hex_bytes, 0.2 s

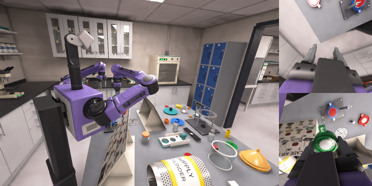R -160 328 870, 1 100 -1, -10 1 100, 80. L -370 333 1158, 0 100 0, -39 0 -92, 58. Base. Camera 646, 1 32 95, 100 -4 0

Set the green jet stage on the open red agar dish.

9A698482D7F87F470D423800800800800800800625800800800
